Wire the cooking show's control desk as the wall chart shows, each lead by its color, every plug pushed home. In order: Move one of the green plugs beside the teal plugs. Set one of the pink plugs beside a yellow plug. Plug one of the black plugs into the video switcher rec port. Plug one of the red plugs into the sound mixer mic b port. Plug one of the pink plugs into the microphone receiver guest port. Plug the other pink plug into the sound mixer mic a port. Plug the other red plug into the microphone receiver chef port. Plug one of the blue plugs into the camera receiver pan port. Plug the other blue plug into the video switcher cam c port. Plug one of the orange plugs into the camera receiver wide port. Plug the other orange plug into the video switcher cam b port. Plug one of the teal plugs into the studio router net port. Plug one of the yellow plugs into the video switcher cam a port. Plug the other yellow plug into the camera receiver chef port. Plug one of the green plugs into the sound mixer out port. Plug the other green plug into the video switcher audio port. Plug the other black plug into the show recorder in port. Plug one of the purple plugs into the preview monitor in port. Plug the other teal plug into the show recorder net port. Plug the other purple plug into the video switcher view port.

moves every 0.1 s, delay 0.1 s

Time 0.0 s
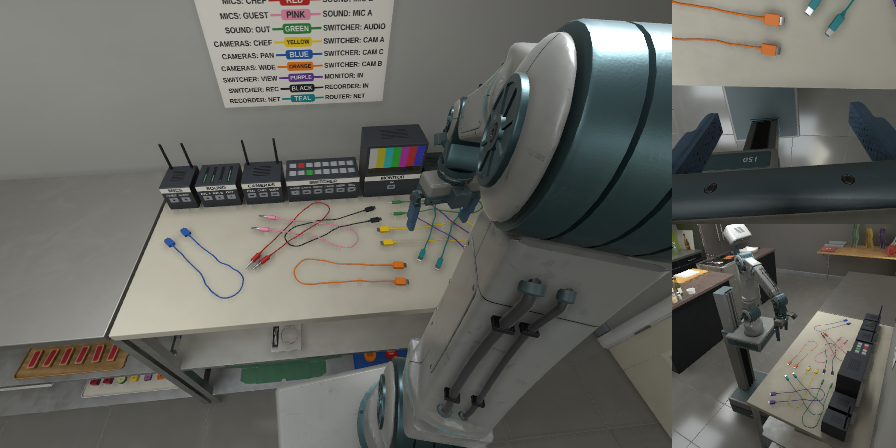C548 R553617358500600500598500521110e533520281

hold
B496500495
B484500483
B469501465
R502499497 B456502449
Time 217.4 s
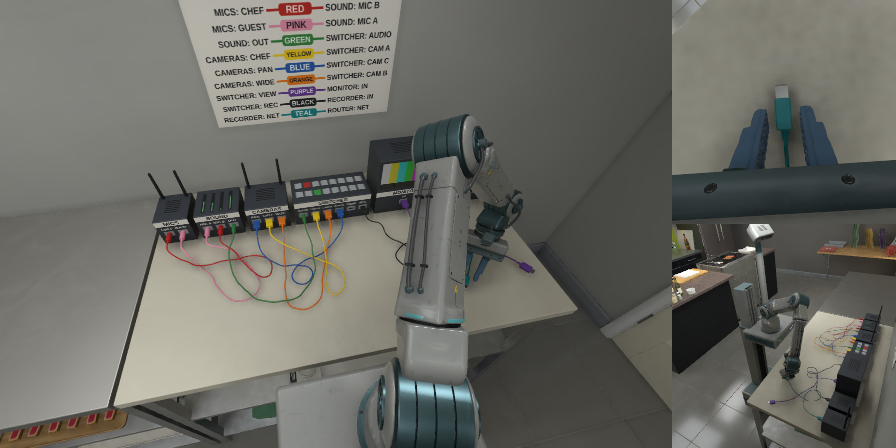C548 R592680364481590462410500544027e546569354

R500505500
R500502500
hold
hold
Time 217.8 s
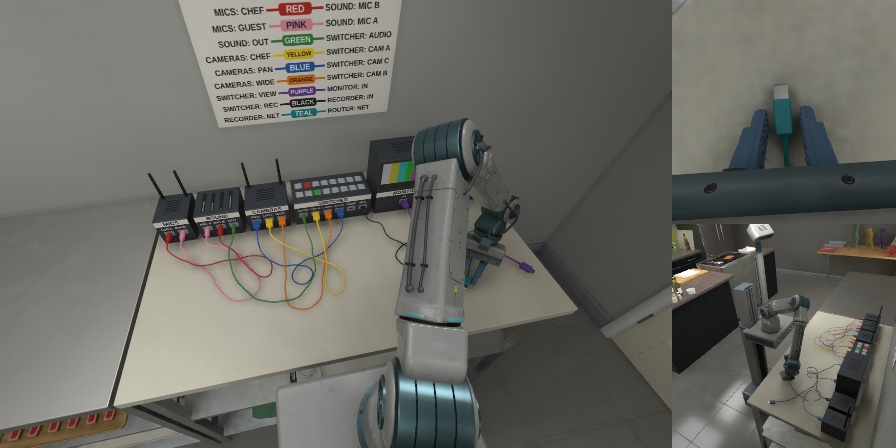C548 R592683363481591462410500544027e546571355

R500500500500500500473
hold
hold
hold
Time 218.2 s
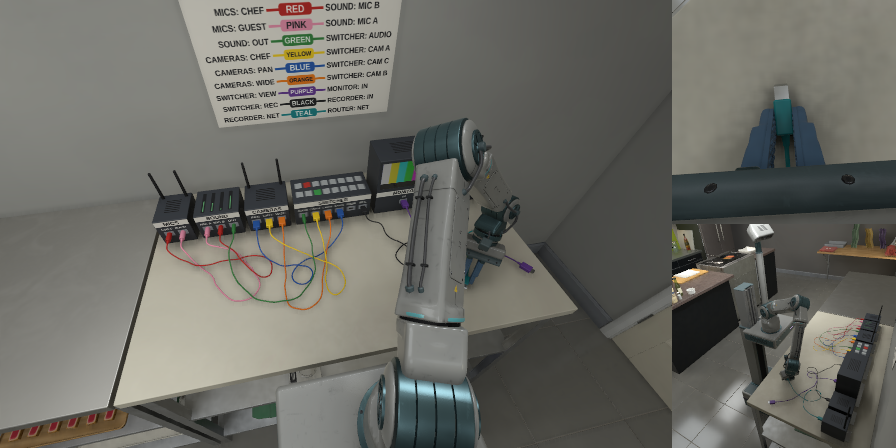C548 R592683363481591462410500544014e546571355

R500499500
R500494500
R500487500
R500480500
R500475500
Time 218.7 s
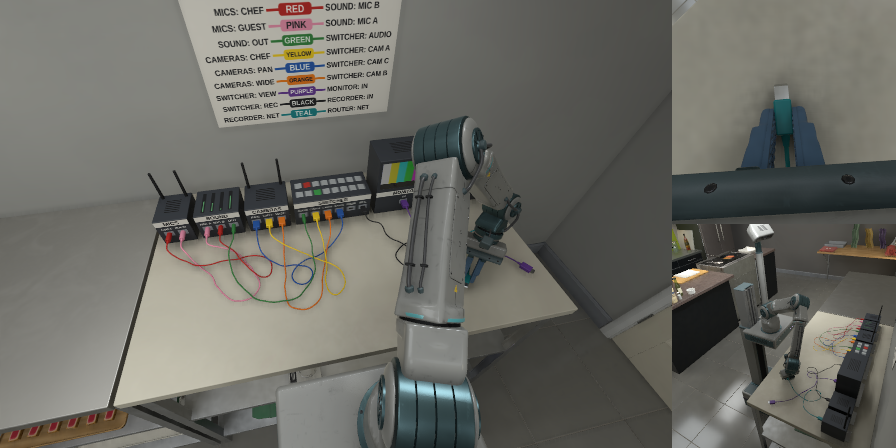C548 R592680363481591462410500544014e545569354

R500477500
R499484499
R500492500
hold
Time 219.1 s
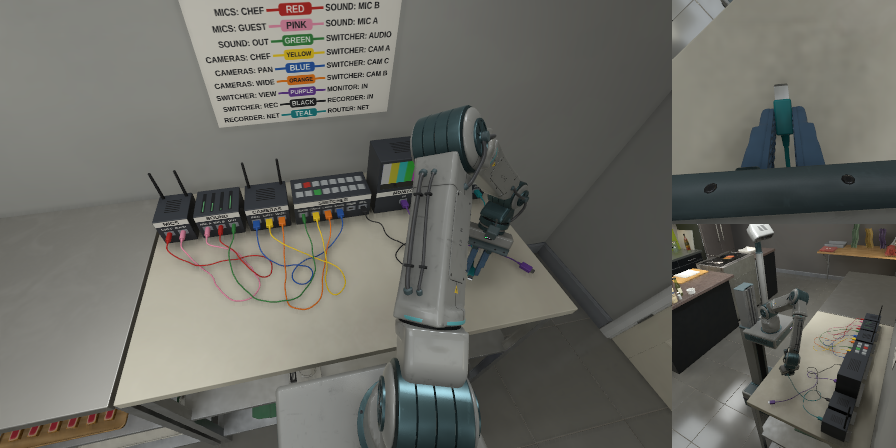C548 R592671363482591462410500544014e544563351

hold
hold
R504499500500495500500
R509498501500489500500
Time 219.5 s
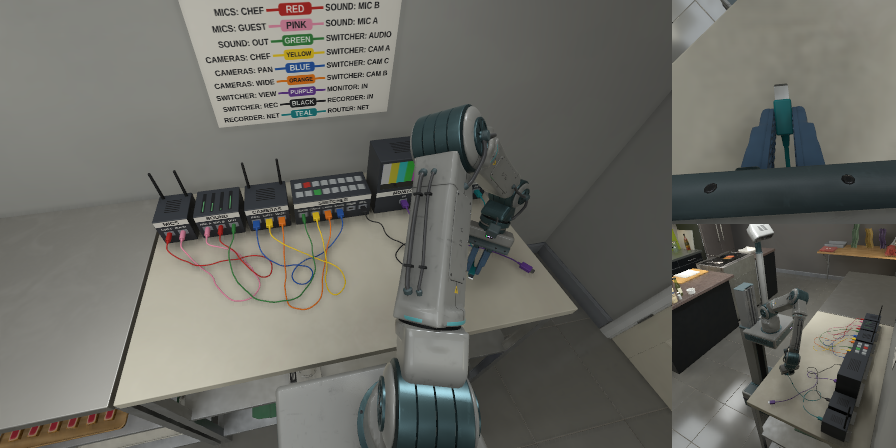C548 R592671364482591462410500544014e543563351

R516497502500482500500
R521497503500476500500e505499499
R524496503500472500500
R525496503500470500500
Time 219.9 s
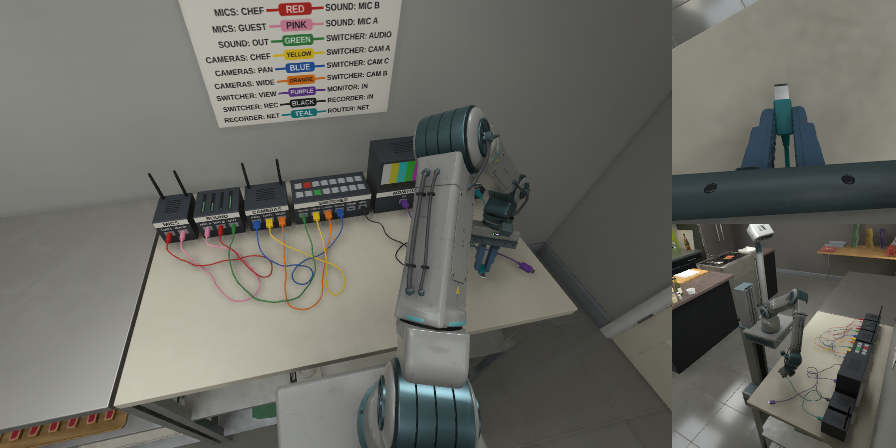C548 R599670364494591458401500515014e545563351

R525496503500470500500
R524496505500470500500
R521496507500470500500
R517496508499470500500
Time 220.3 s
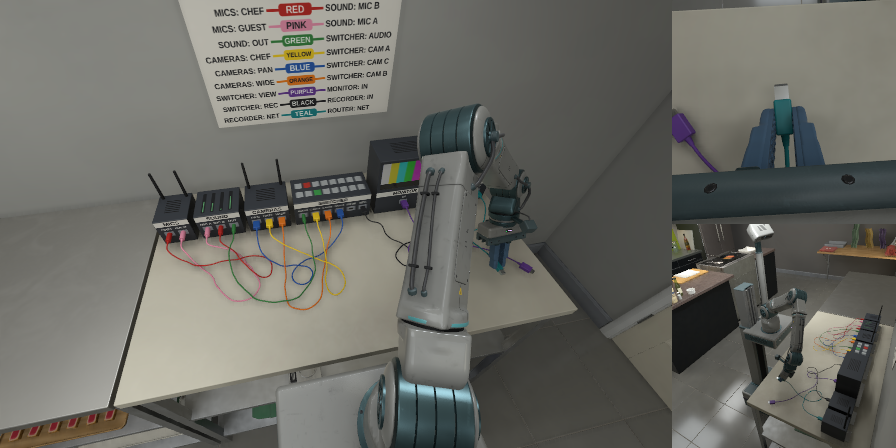C548 R610668367512591460405500470014e546562350

R514496510499469499500
R511497513500469499500
R508497515500470500500
R506498516500470500500
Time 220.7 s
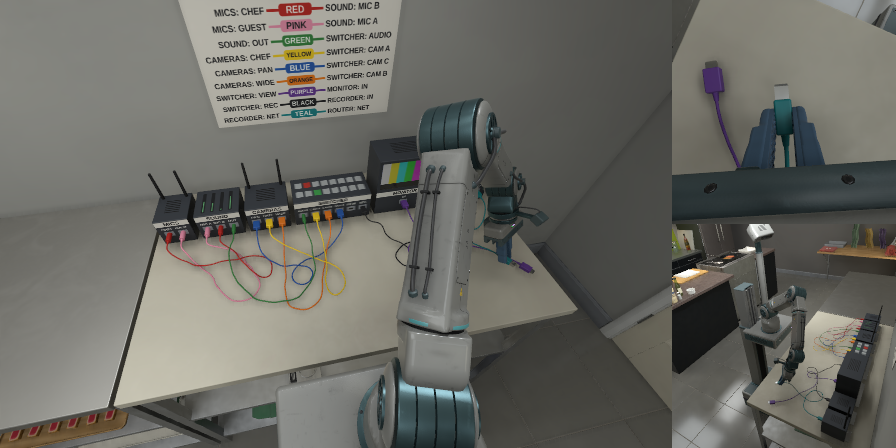C548 R616667371530590469429500430014e544559348

R504498518500470500500
R502497519500470500500
R500497520500470500500
R498498521500470501500
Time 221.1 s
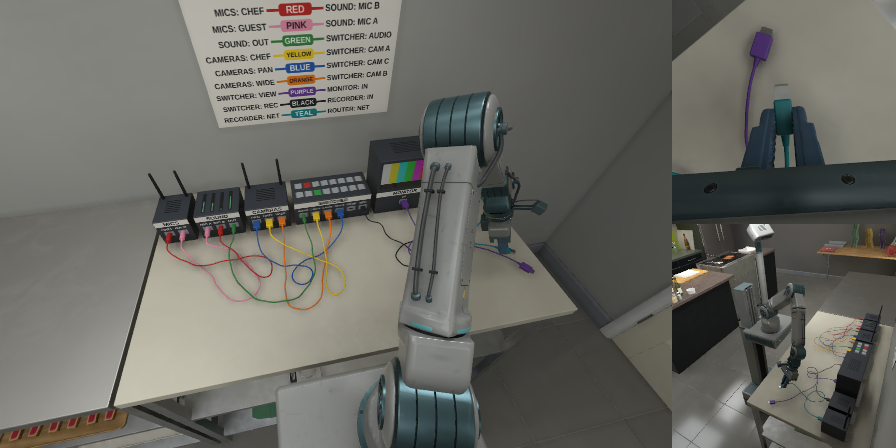C548 R617665379541590486467500406014e544555345

R497499522500470501500
R497498523501470500500
R495499523501470500500
R493498524500470500500
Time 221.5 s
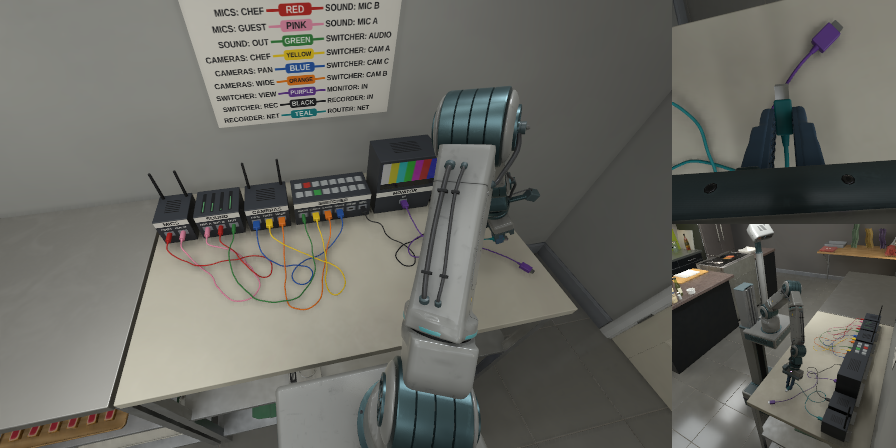C548 R616665389543590505512500401014e547551341

R493499525500470500500
R493499525500469500500
R493499525500469501500
R492499525500470501500
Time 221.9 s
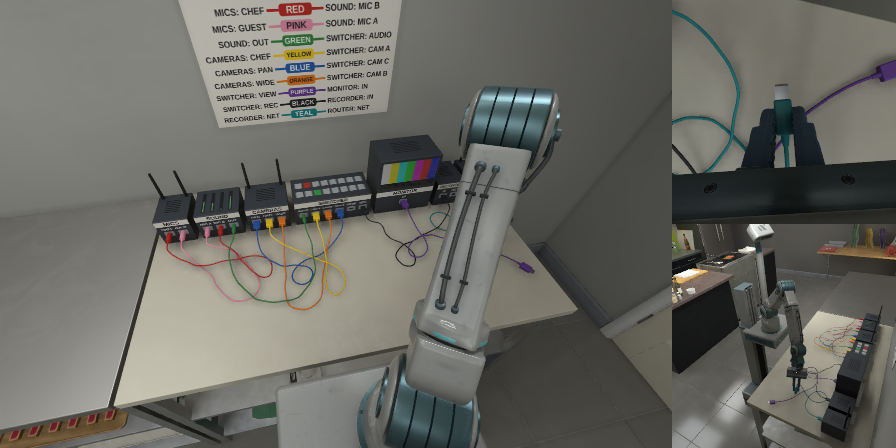C548 R612664400536590523555499417014e554549336

R492500526501470501500
R492502527501470501500e543510484
R493502528500470500500e546516485
R493503528500469500500e545522487
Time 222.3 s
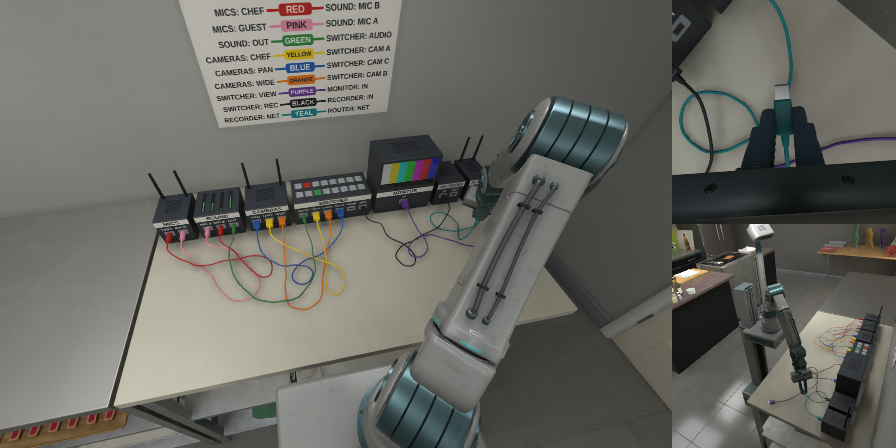C548 R609664412522590537586500449014e570551330

R492505530501469501500
R492509532501470501500
R493514535500472500500
R493518536500475500500
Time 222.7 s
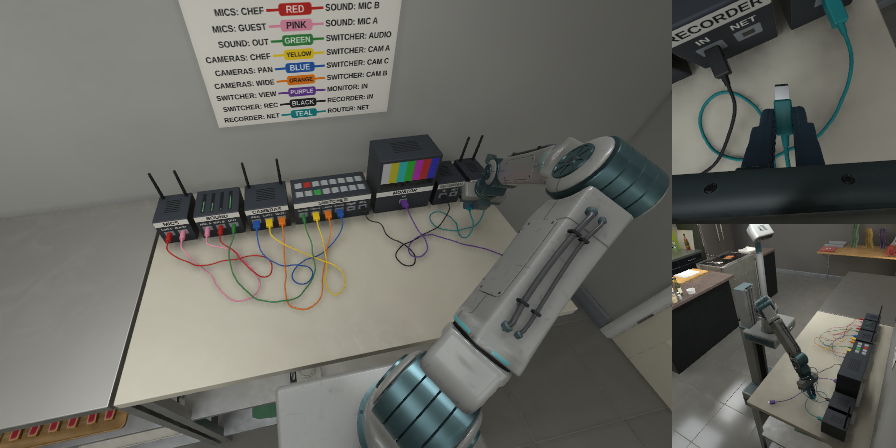C548 R605667425503590543600500493014e588563327

R494516528500481500500
R496512518501487500500
R497505509501494500500
R498502503
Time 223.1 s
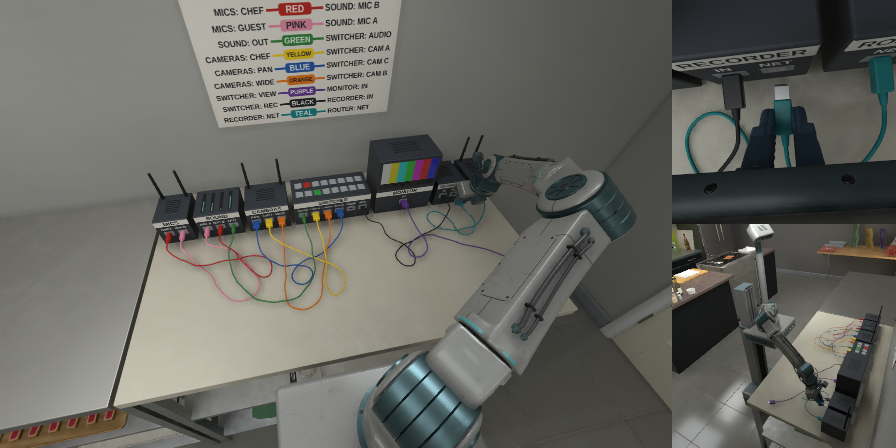C548 R603673436492590543598500518014e596580332

R499500501500500500500
R500500500
hold
hold
R500500502500499500500
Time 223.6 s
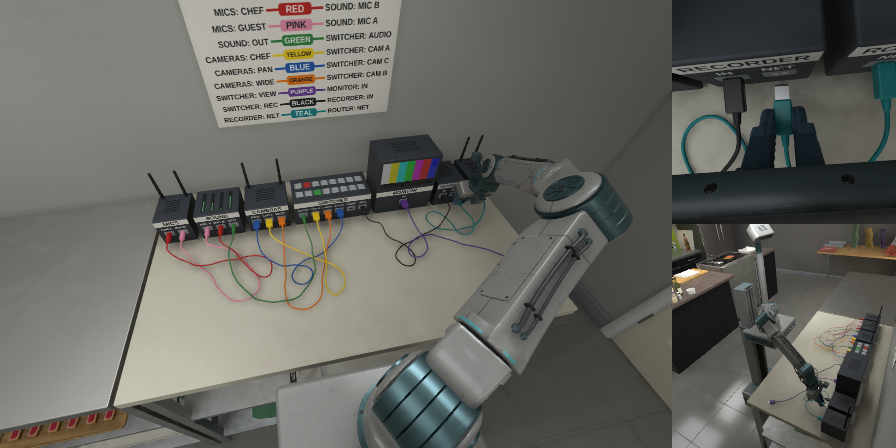C548 R603673436492590543598500519014e596582332

R500500505501498500500
R499500506
R499500506
R498499505
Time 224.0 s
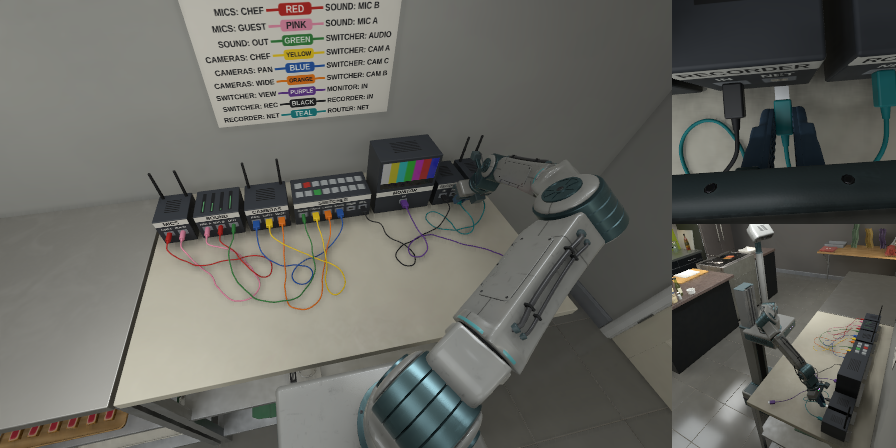C548 R603673438491590543598500520014e596583333

R499500505
R499500506
R499500508
R499500510
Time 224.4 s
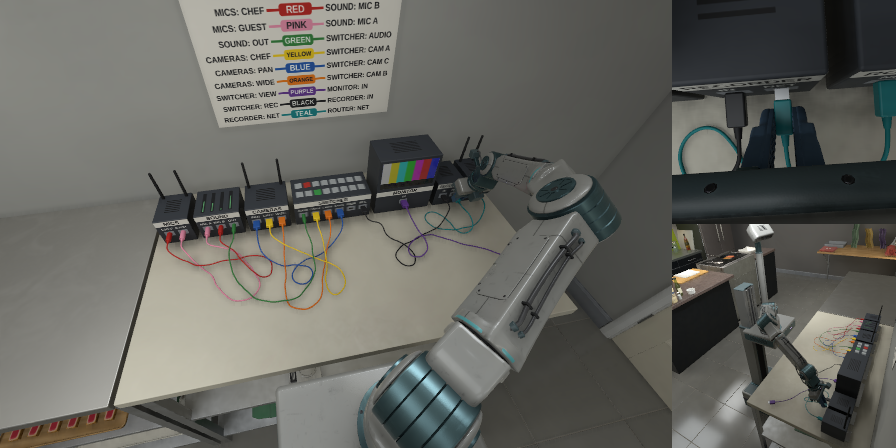C548 R602673440491590543598500521014e595585335

R498500510
R498500512
R498501513
R498501511
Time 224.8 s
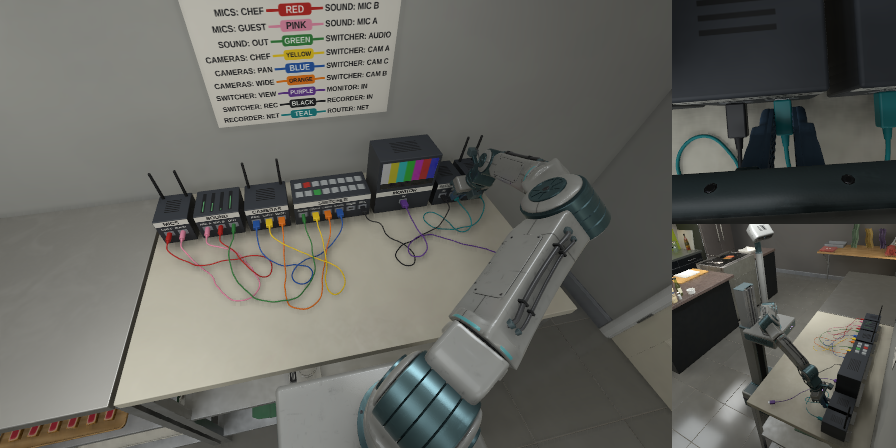C548 R602673442491590542598501521014e594586338

R498501511502500500500
R499501506
R500501501
R500501500
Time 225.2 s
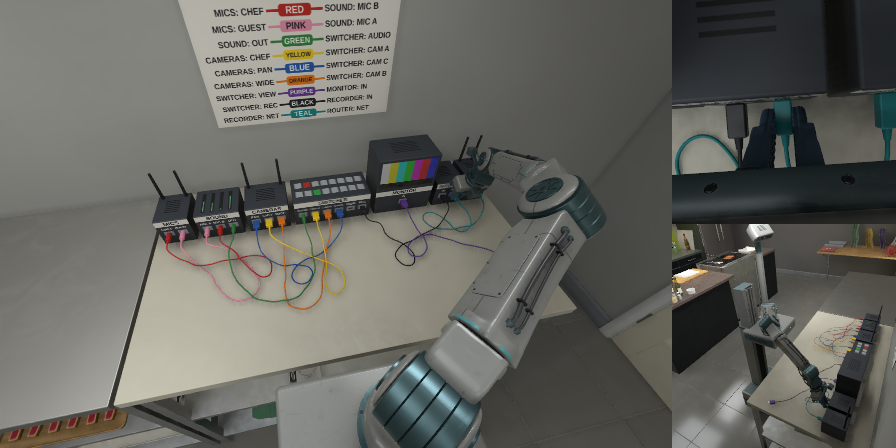C548 R601673442490591541598501521014e593587338

hold
hold
R500501501500500500514
R500501501500500500510
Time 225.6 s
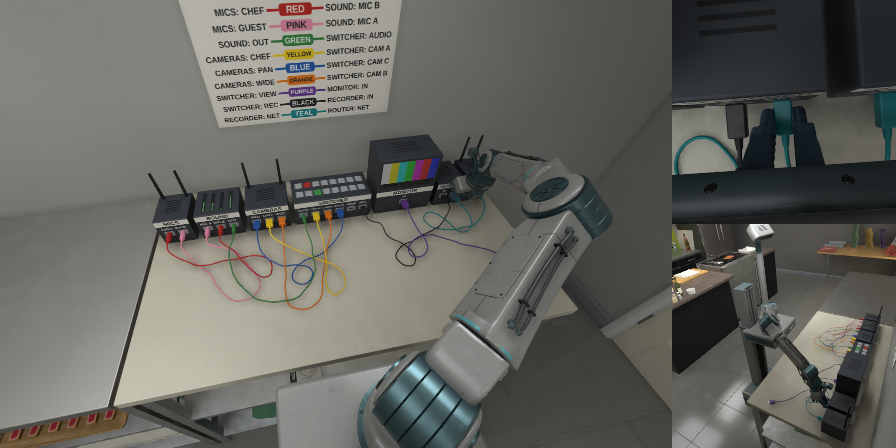C548 R602673442491590543598500521014e594586337

hold
hold
R500498499
R501490495
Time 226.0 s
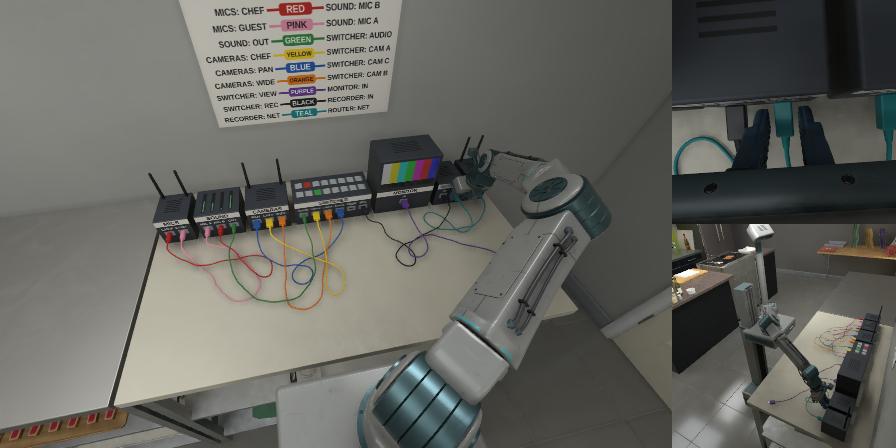C548 R602673442491590543598500521024e594586337

R502482491501502500503
R505479486501508500500
R507481483500515500504
R509484482499519500500e489469490
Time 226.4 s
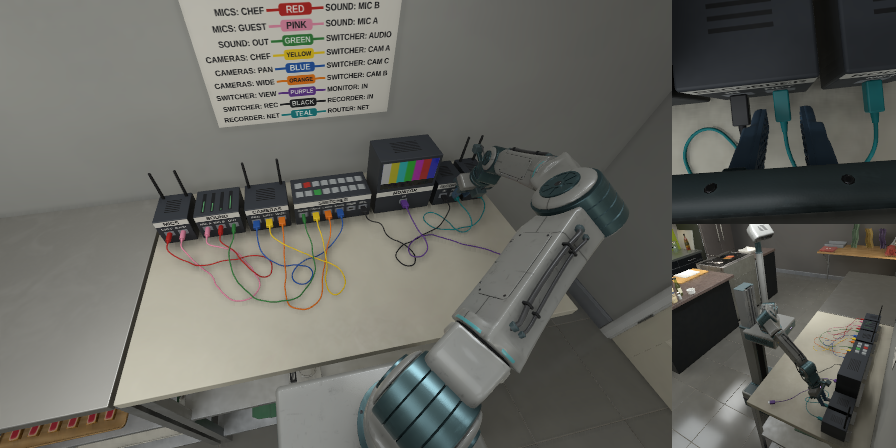C548 R603667438493590544599500516027e594579333

R509487482499521500503e485470493
R511489480500523500500
R511490479500525500500
R512492477499527500500
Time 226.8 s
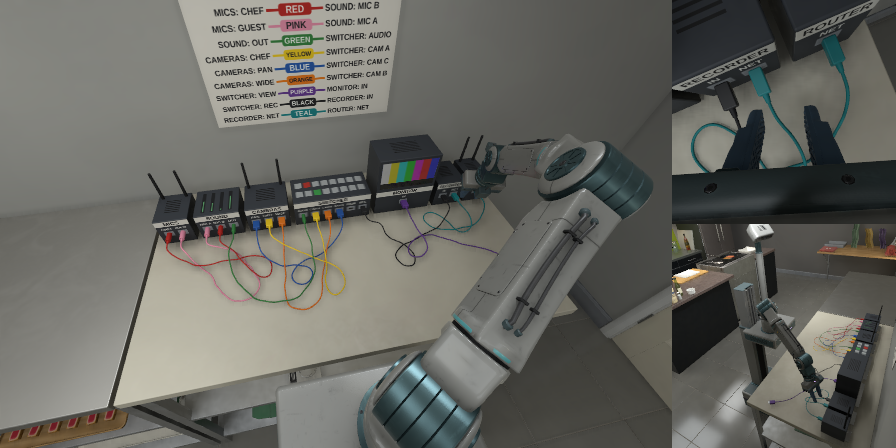C548 R607661430507590543599500484034e587565329

R513493476499528500503
R514495474500529500500
R515497473500530499500
R515499473499530500500
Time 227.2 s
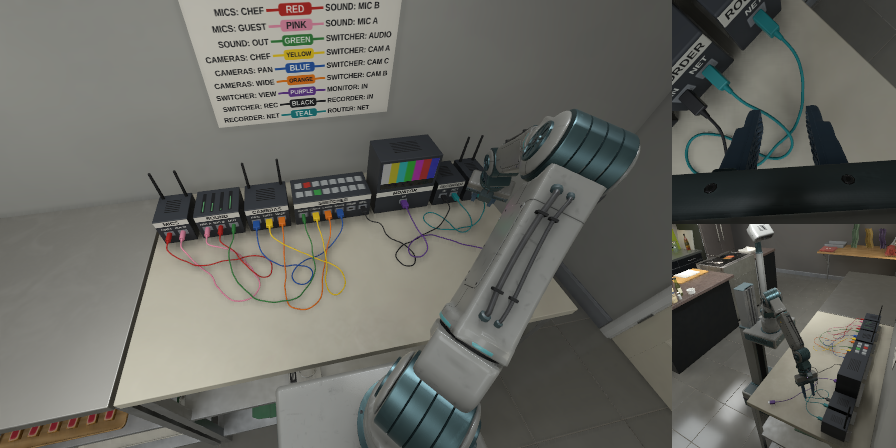C548 R613658420523590537584501445037e575555331

R514500474499529500500
R515501473500529500500
R515501472500530500500e484499508
R515502472499530500500e488502508
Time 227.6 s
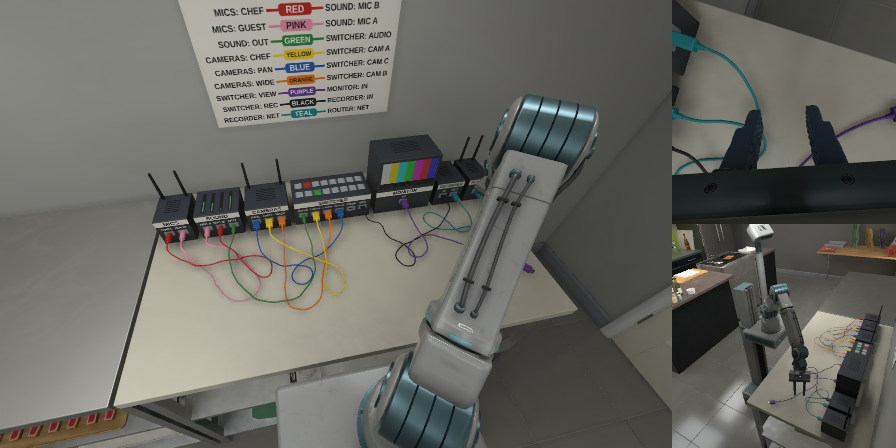C548 R620658408536590523552501414037e564551334

R515503472499530500500e490504509
R515503473499529500500e493506509
R515502473500529499500e496507508
R514503473500530499500
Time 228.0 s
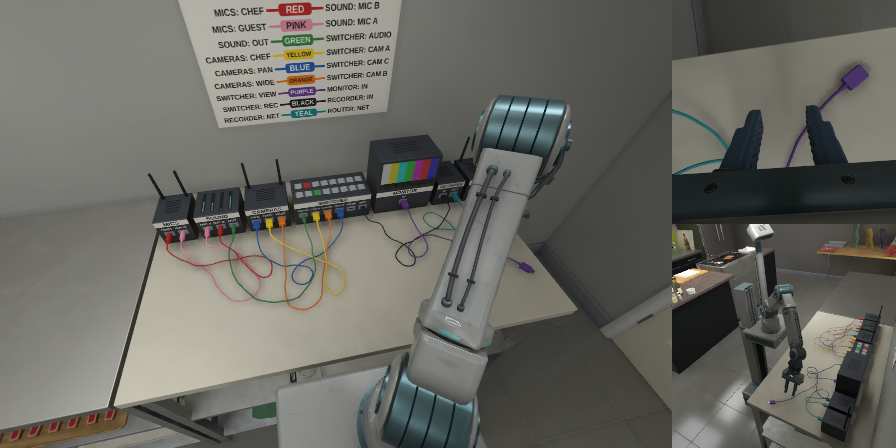C548 R626659396542591504509500400037e560553338

R514505473500530500500
R514506475500529500500
R513507476500529500500
R511511481500527500500
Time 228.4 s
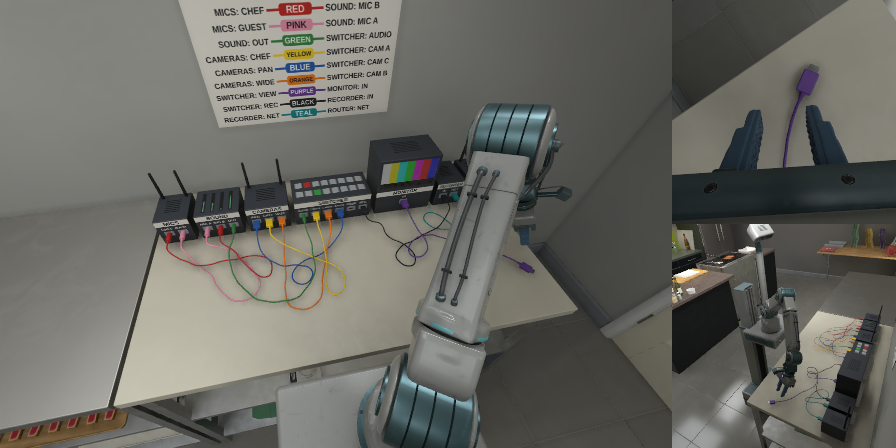C548 R633661384540591486465500406037e560557341

R509514486500524500500
R506514491500519500500
R503511495500513500500
R501506498500506500500
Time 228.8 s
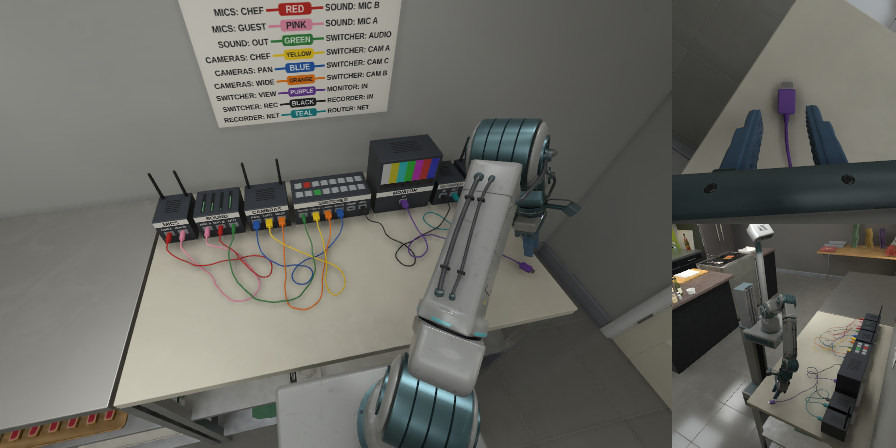C548 R637667378532591472434500425037e564565345

hold
R500500500
hold
R500501500500500500497
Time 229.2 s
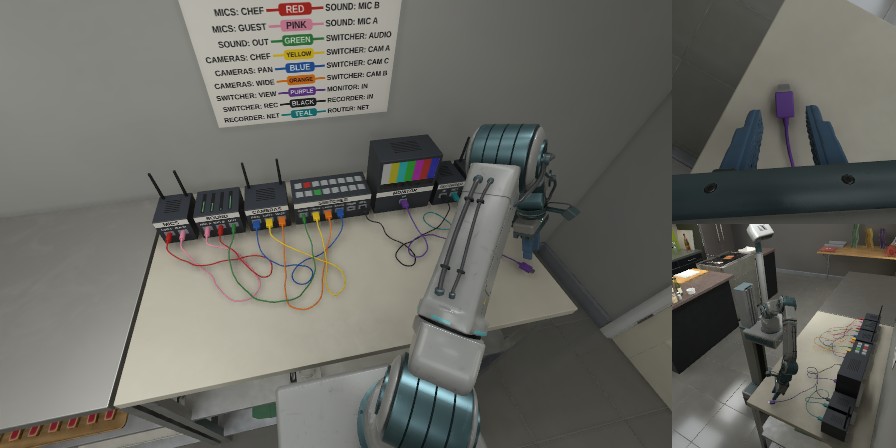C548 R637668378530591471430500429037e565566346

R501507499
R503514498500501500500
R504523496
R504528496500501500500
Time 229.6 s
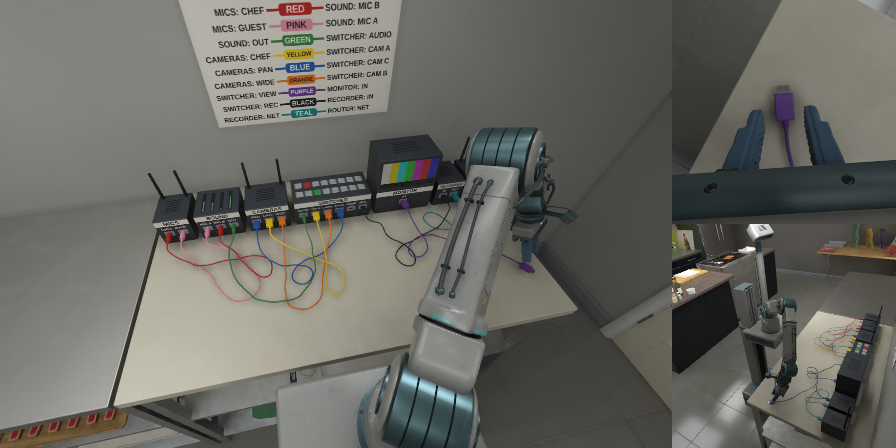C548 R638673377530591470429500429034e566568347

R503525496
R503518498
R501511498
R500505499
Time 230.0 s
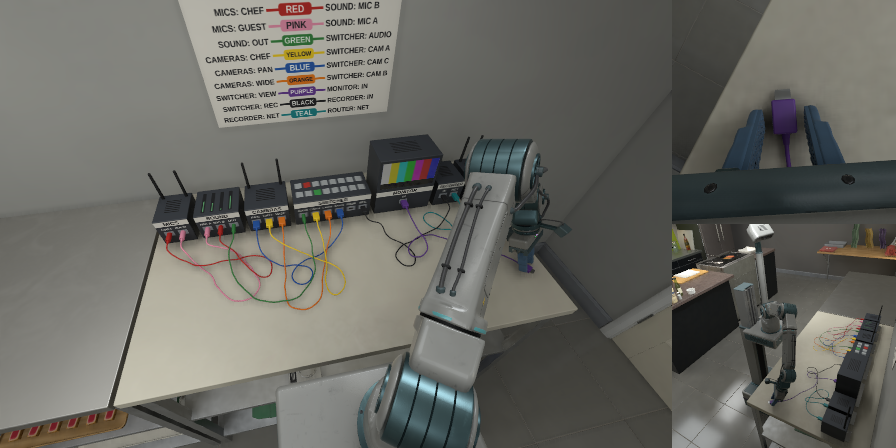C548 R639682376530591470429500430034e568575349

R500502500
hold
R500500500500500500466
hold
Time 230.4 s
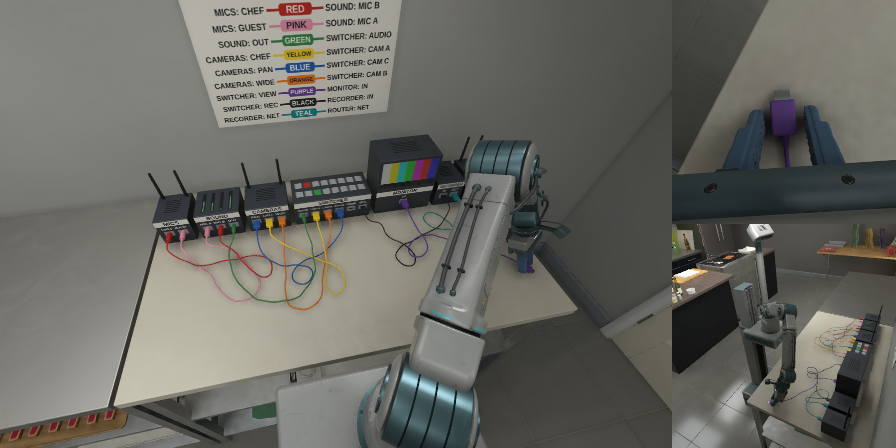C548 R639683376530591470429500430029e568576350

hold
hold
R500497500
R500491500
R500483500
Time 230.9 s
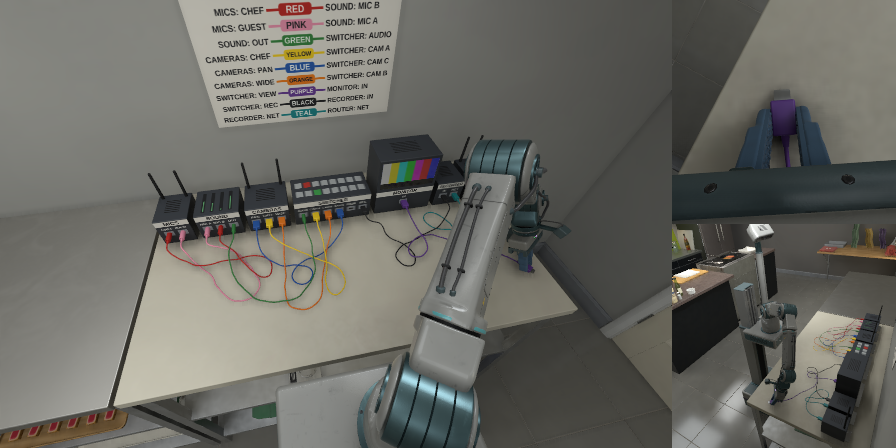C548 R639682375530591470429500430020e568575350

R500476500e500485492
R500475500
R500480499
R500488500
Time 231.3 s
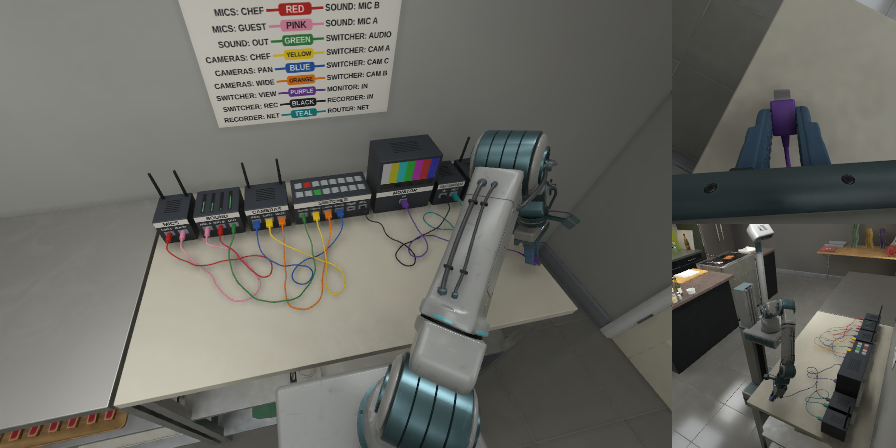C548 R639673376530591470429501430020e568569347

hold
R500499500
hold
hold
R492494502500495500500
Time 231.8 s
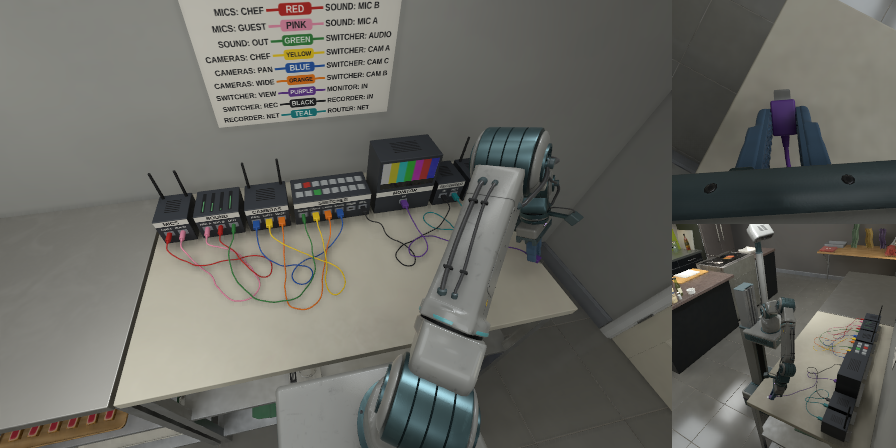C548 R639671375530591470429500430020e567568346

R482487504500489500500
R469480506500483500500
R459477509499477500500
R451480511499473500500
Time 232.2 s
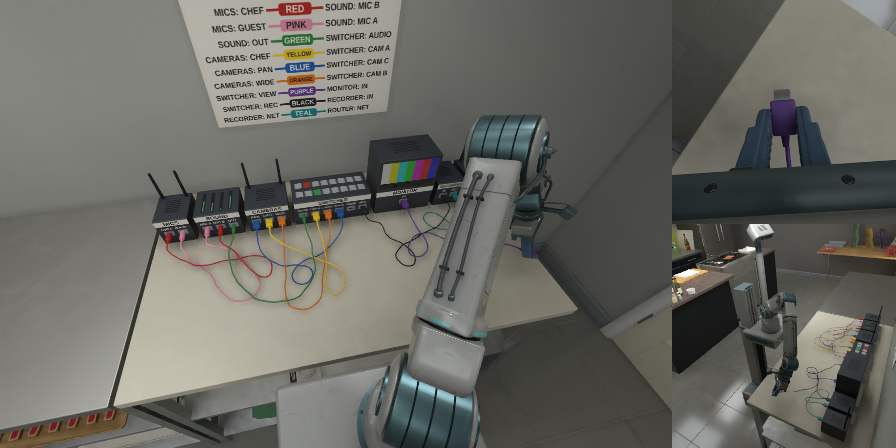C548 R632666377534591475440501420020e560560344

R447487511500471500500
R445493512500470500500
R444497512499470501500
R443500512499470501500
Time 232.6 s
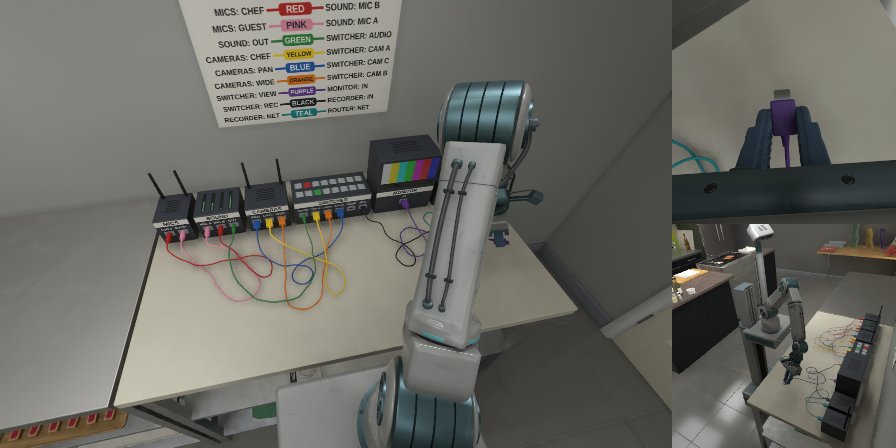C548 R609659382542590492480501402020e545546337

R443501512500470500500e477484485
R443502513500471500500
R444503513500471501500
R443503513500470501500
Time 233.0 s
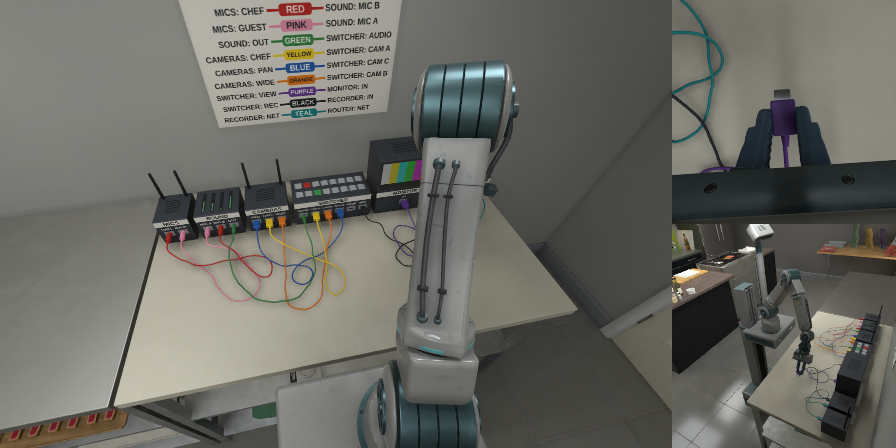C548 R585660387542590510525500403020e534540330

R443502512500470500500
R443502511500470500500
R443503512500470500500
R444503512500470501500
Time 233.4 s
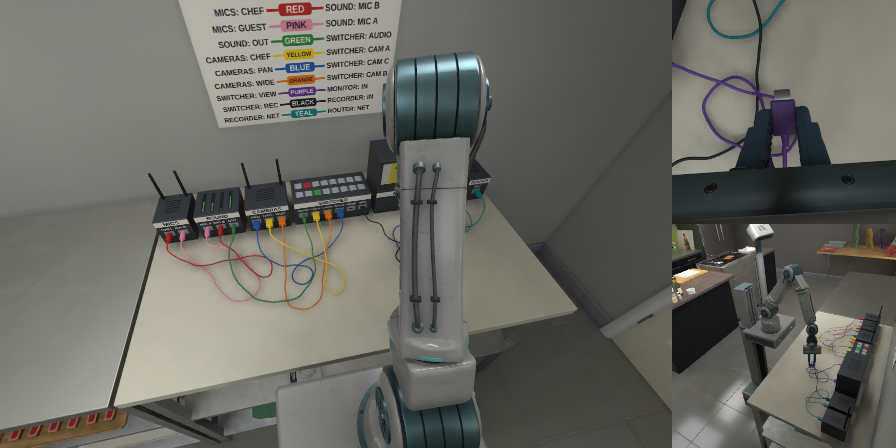C548 R560661392533590528565500424020e525537326

R444503513500470501500
R444503513500470500500
R445505514500470500500
R448508519500470501500
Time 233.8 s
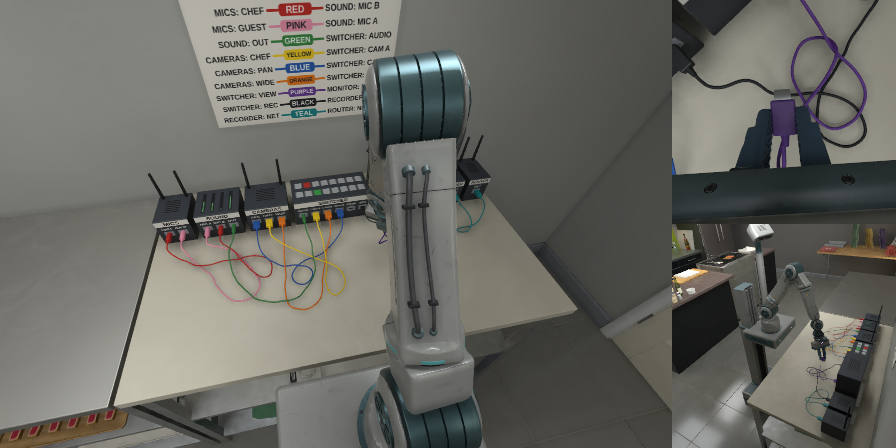C548 R535662397517590539592500460020e519536325

R455511526500471501500
R468517534501474501500
R480521538501478501500
R490519532500484501500e538527529
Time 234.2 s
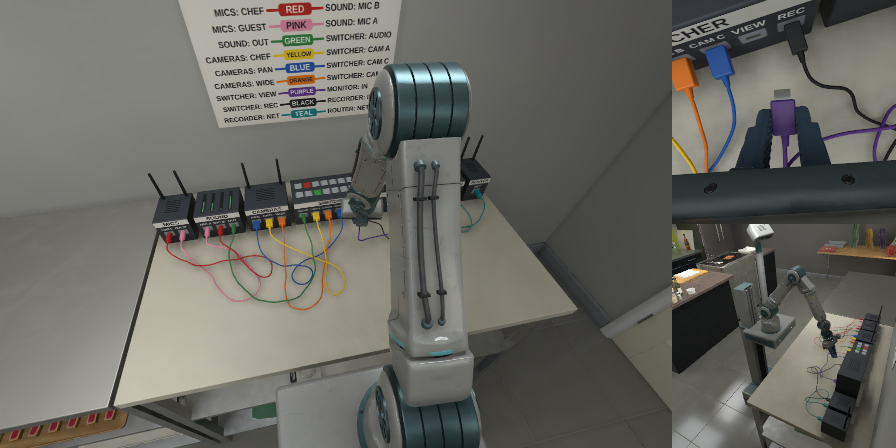C548 R515667407499590543600500502020e524542333

R497512523500490501500e532521520
R500505512501495500500e517511510
Re505503503
hold
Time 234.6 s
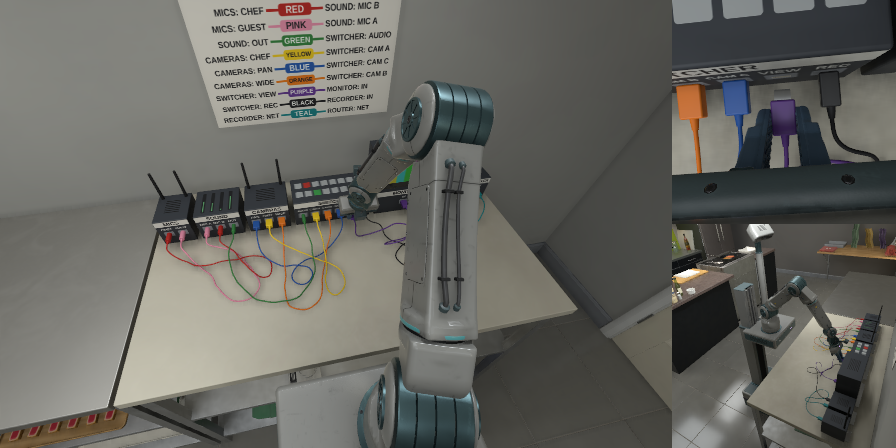C548 R512673417491590543598500520020e536551342

hold
R501501502
R500502505
R499501506
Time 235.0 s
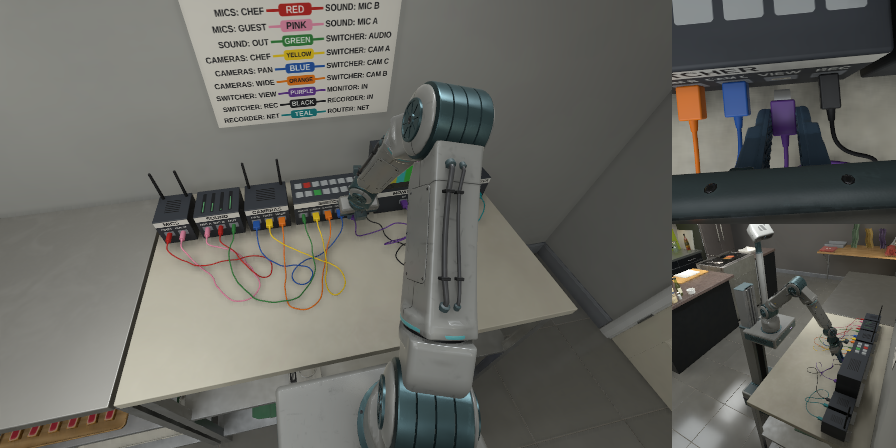C548 R512673418491590543598500520020e537551342

R499500505
R499499505
R499500505
R499500507
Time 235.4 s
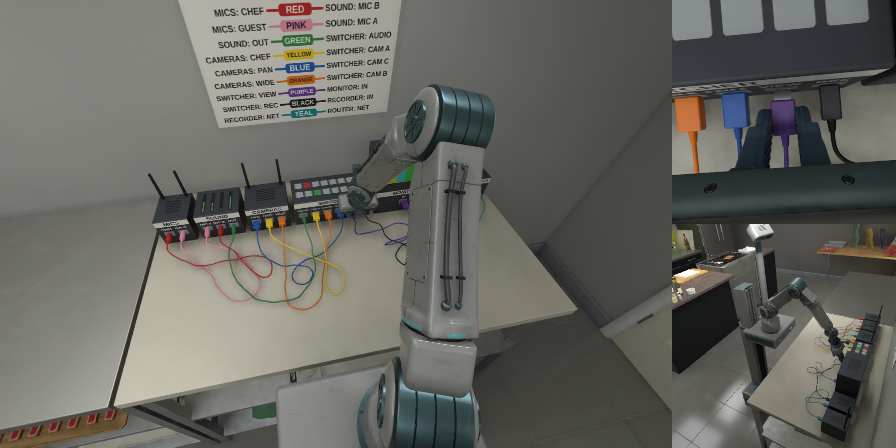C548 R512673420491590543598500520020e538552343

R499500509
R498500512500500500500
R498501513
R499501510
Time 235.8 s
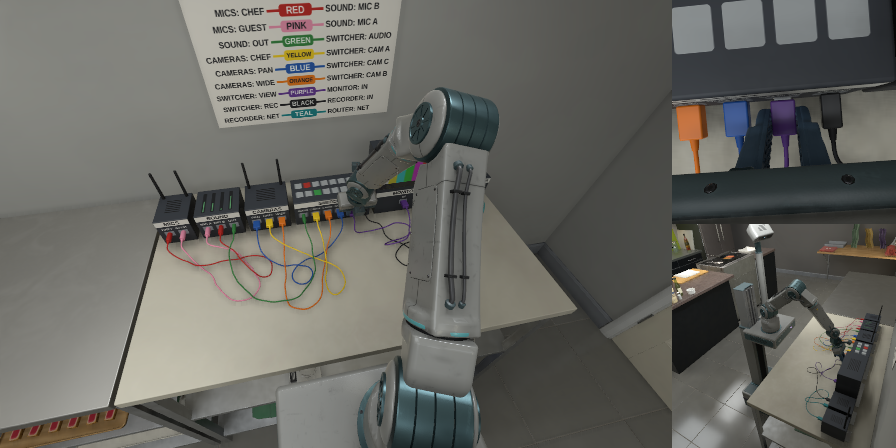C548 R511673423492591541598500520020e541555346

R499501509
R500501504
R500501500
R501500499
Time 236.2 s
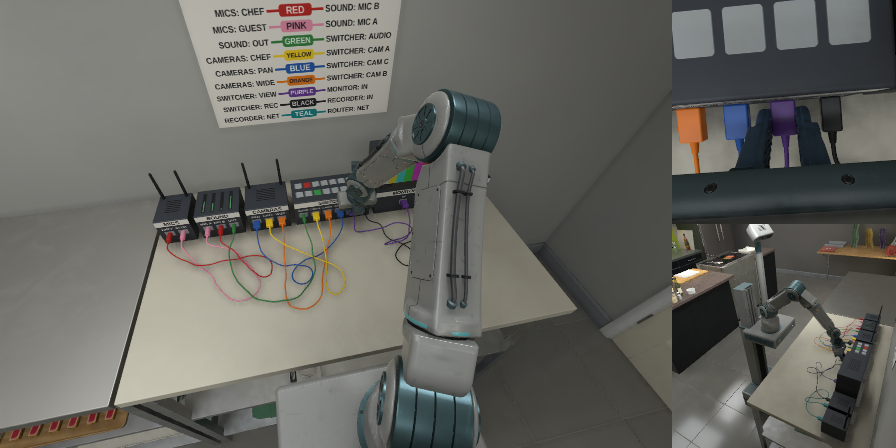C548 R511673423492591542598500520020e541555345

hold
R501500499
hold
R500500499500500500515
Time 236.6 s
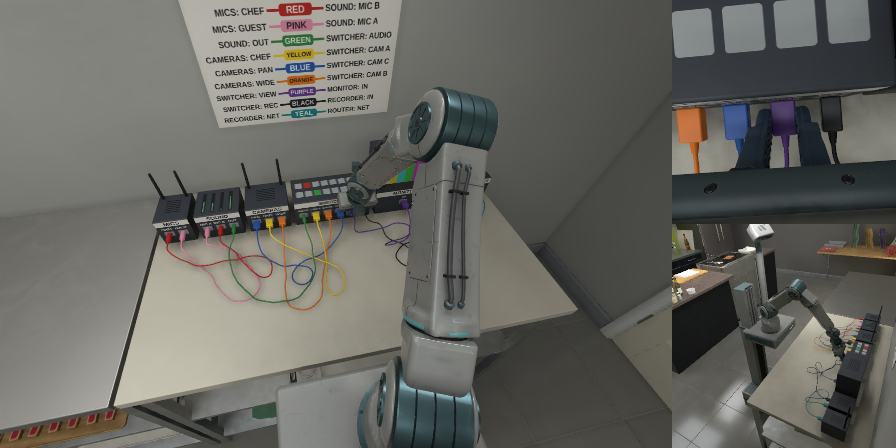C548 R511673422491590543598500520020e540554344

R500500499500500500510
hold
R500500500
R500499500
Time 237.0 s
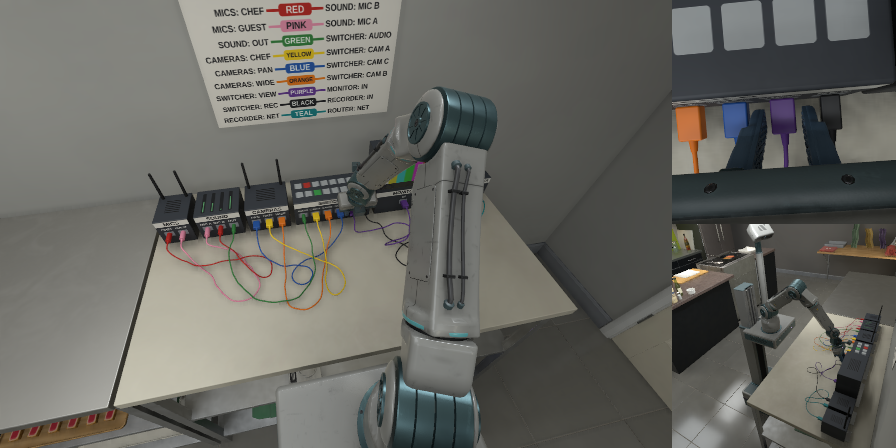C548 R511673422491590543598500520030e539554344

R501491496
R503483491500500500505
R508480483
R514481477500500500508
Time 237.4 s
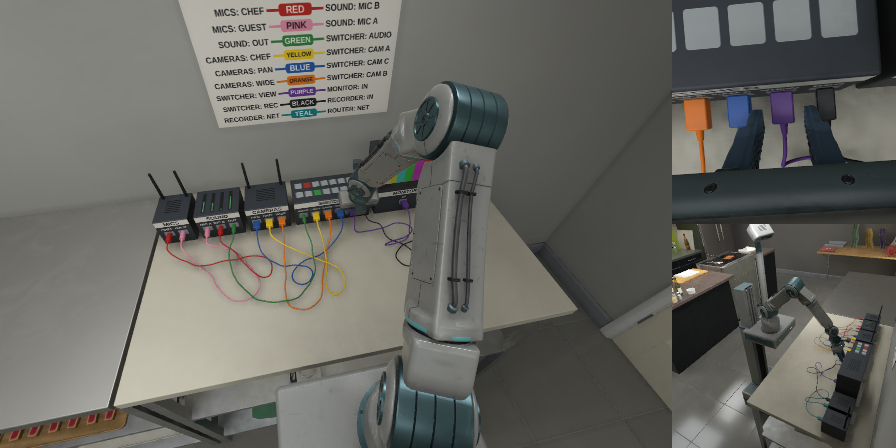C548 R512668419491590543598500520035e541551342

R518483473
R522485471500500500508
R523486469
R524486467499500500508
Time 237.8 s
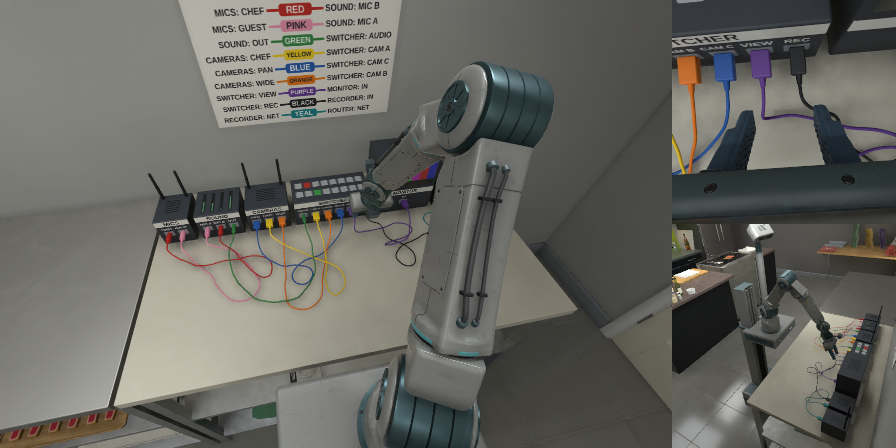C548 R521661407492590543598500520050e544541331

R525485466
R526485465500500500510
R526484463
R526483463499500500508
